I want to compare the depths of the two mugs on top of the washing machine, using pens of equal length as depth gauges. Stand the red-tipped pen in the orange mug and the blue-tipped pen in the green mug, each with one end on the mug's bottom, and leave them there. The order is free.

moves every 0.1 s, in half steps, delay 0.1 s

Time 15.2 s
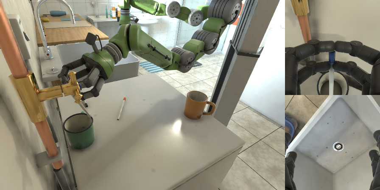C534 R475578534500600500474500404126t518426647i518574647m482574647r482426647e550530548 L455559338438534429423494564000t518508629i518496628m482490629r482508630e548569426

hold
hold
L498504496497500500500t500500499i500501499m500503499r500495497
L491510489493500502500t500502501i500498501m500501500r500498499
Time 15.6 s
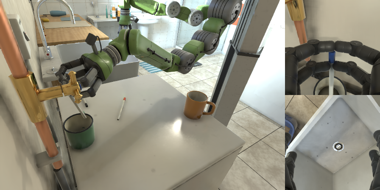C534 R475578534500600500474500404126t518426647i518574647m482574647r482426647e550530548 L453558338437529428424494565000t518508629i518496628m482490629r482508630e549571427

L488518490489500504500
L490524494482500506500i500499500m500501499
L490538496479500506500t500498499i500503498m500504498r500495497
L490544499481500507500t500496498i500506496m500507496r500491495
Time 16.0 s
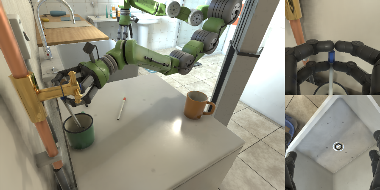C534 R475578534500600500474500404126t518426647i518574647m482574647r482426647e550530548 L450563335436520426424498565000t518510630i518495629m482489630r482508630e548572427

L491544498486500504500
L494540495t500498499i500503499m500505497r500494497
L497528495t500501501i500498501m500501499r500498499
L500520497
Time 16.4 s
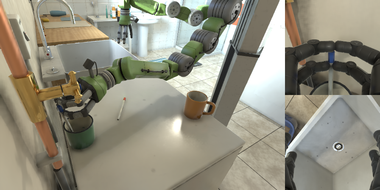C534 R475578534500600500474500404126t518426647i518574647m482574647r482426647e550530548 L448572334436513424424502565000t518509629i518496628m482489630r482507630e549575428

L503516500t500501500
L504512501t500499499i500501499m500503498r500497498
L504504501t500497498i500505497m500507497r500494496
Lt500496498i500506497m500508496r500492495
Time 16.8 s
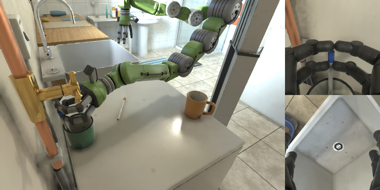C534 R475578534500600500474500404126t518426647i518574647m482574647r482426647e550531548 L448575334436513424424501565000t518510629i518495629m482489630r482507630e549575428

hold
Lt500501501i500499501m500502499r500498499
Li500498501m500501499r500499499
Lt500504501i500495502m500499500r500502500
L503496503t500507500i500490501m500495500r500508500
Lt500509501i500486502m500492501r500512501
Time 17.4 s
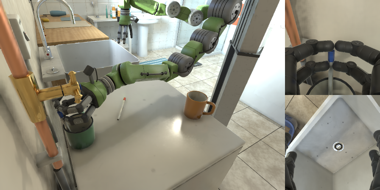C534 R475578534500600500474500404126t518426647i518574647m482574647r482426647e550530548 L448576334436513424424501565002t518511630i518493629m482488630r482508630e549575428

Lt500507501i500488501
hold
Lt500502500r500503500
L509492508
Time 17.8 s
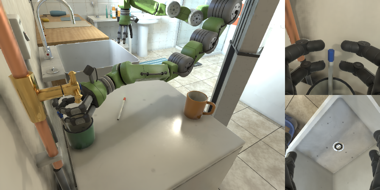C534 R475578534500600500474500404126t518426647i518574647m482574647r482426647e550530548 L448576334436513424424501565023t518519631i518481631m482481631r482519631e549575428

L515488516
L523482525
L529478533
L539472544
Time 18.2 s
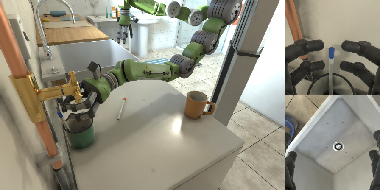C534 R475578534500600500474500404126t518426647i518574647m482574647r482426647e550530548 L451573337436513425424501565024t518520631i518480631m482481631r482520631e551578430

L545468552503498500500
L542474552511494491500
L537482546519488482500
L531490538524486478500
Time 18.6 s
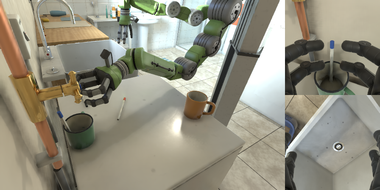C534 R475578534500600500474500404126t518426647i518574647m482574647r482426647e550530548 L459569347438520424422502563024t518520631i518480631m482481631r482520631e557584437

L525498532527484478500
L522500527528484480500
L520502526530484481500
L522504524530484481500
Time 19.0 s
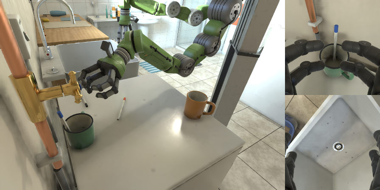C534 R475578534500600500474500404126t518426647i518574647m482574647r482426647e550530548 L465569354451542424417503555024t518520631i518480631m482481631r482520631e554580438

L522506524530484481500
L519506524531484482500
L517508523533484484500
L519510521533484484500
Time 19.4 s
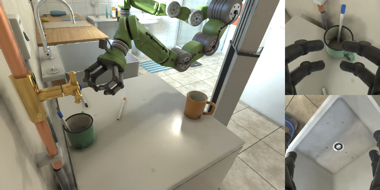C534 R475578534500600500474500404126t518426647i518574647m482574647r482426647e550530548 L469572359466563431411503546024t518520631i518480631m482481631r482520631e548573437

L520512520532484485500
L520514520533484486500
L519516521533484489500
L517518520533484489500
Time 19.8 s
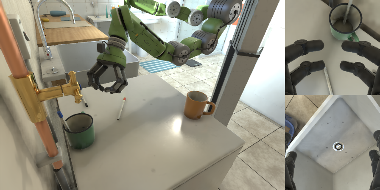C534 R475578534500600500474500404126t518426647i518574647m482574647r482426647e550530548 L473576363481581444407503537024t518520631i518480631m482481631r482520631e543564434

L518520519533486489500
L518520519533486492500
L518524519535484493500
L518526519534484495500
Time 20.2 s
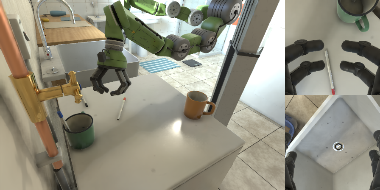C534 R475578534500600500474500404126t518426647i518574647m482574647r482426647e550531548 L476581367492593464404502527024t518520631i518480631m482481631r482520631e541556429

L517530517534484495500
L518536516532484496500
L518542516534486498500
L518554516530488499500
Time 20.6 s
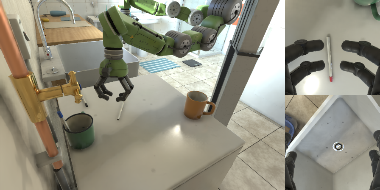C534 R475578534500600500474500404126t518426647i518574647m482574647r482426647e550531548 L480589371499599486401501516024t518520631i518480631m482481631r482520631e540550424

L515562513521490500500
L511562512511494499500
L508554507
L506540505
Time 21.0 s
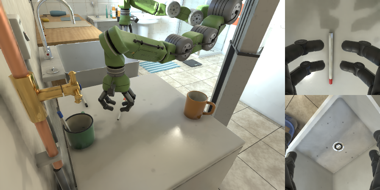C534 R475578534500600500474500404126t518426647i518574647m482574647r482426647e550531548 L482602374500600500401500510024t518520631i518480631m482481631r482520631e541553421

L505528504
L503512503
hold
hold
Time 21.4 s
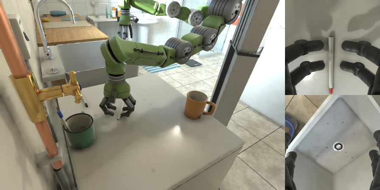C534 R475578534500600500474500404126t518426647i518574647m482574647r482426647e550531549 L482607374500600500401500510024t518520631i518480631m482481631r482520631e542557422

hold
L505506504
L506516502
L506520502
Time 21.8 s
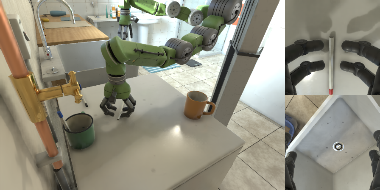C534 R475578534500600500474500404126t518426647i518574647m482574647r482426647e550530548 L482609374500600500401500510024t518520631i518480631m482481631r482520631e542557422

L504516501
L503510503
L503506503
hold
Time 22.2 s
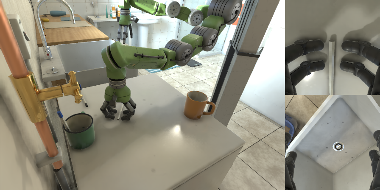C534 R475578534500600500474500404126t518426647i518574647m482574647r482426647e550530548 L482612374500600500401500510024t518520631i518480631m482481631r482520630e543559422

hold
Lm500499500
hold
Lt500496500i500503500m500502500r500497500
L505504504t500495500i500505500m500505500r500495500
L505506504
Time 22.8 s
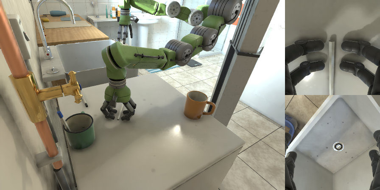C534 R475578534500600500474500404126t518426647i518574647m482574647r482426647e550530548 L482612374500600500401500510021t518518630i518481630m482481630r482519630e543559422

Lt500497500i500505500m500504500r500496500
Li500504501m500504501r500496501
Lt500498501i500504501m500504501r500496501
Lt500497501i500504501m500504501r500496501
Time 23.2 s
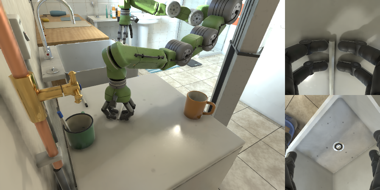C534 R475578534500600500474500404126t518426647i518574647m482574647r482426647e550530548 L482612374500600499401500510012t518514630i518486630m482486630r482514630e543559422

Lt500496500i500505500m500505500r500495500
Lt500496500i500505500m500505500r500495500
Lt500496500i500505500m500502500r500500501
Lt500500499i500502499m500502499r500498499
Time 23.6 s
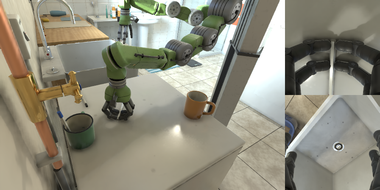C534 R475578534500600500474500404126t518426647i518574647m482574647r482426647e550530548 L482612374500600499401500510005t518511631i518490631m482490631r482510631e543559422

Lt500498498i500505497m500505497r500495497
hold
L503504503i500504498m500504498
L503496503
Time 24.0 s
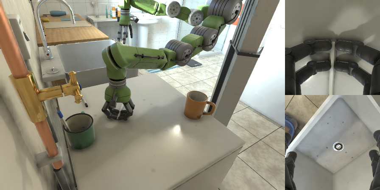C534 R475578534500600500474500404126t518426647i518574647m482574647r482426647e550530548 L482612374500600499401500510004t518511630i518491630m482491629r482510630e543559422

L506484502
L506464502500498500500
L509446502499498502500i500504498m500504498r500495498
L520432504492498501500i500505497m500505497r500494497
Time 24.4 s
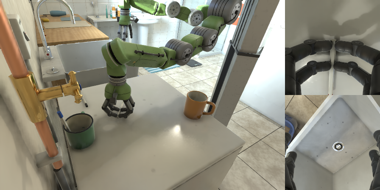C534 R475578534500600500474500404126t518426647i518574647m482574647r482426647e550530548 L483608374500600500400500509003t518510630i518492630m482491630r482509630e543558422

L533422505483498501500t500497498i500506497m500506497
L547418507475498502500i500506496m500507496r500493496
L560418507467496501500t500496498i500507496m500508496r500492496
L570424508463494500500
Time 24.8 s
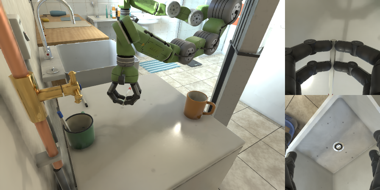C534 R475578534500600500474500404126t518426647i518574647m482574647r482426647e550530549 L490592374497599485400499508003t518510630i518492630m482491630r482509630e547559426

L576430507463494500500
L578438507464494498500
L580444506463494497500
L581448504463494497500
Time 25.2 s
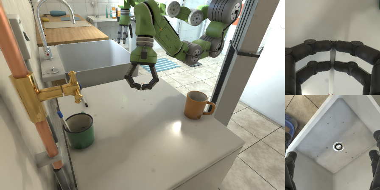C534 R475578534500600500474500404126t518426647i518574647m482574647r482426647e549530548 L505578375497591459400498504002t518510630i518492630m482491630r482509630e557564436

L581450504463494497500
L583454506462494498500
L583458506460494497500
L581460504461494496500
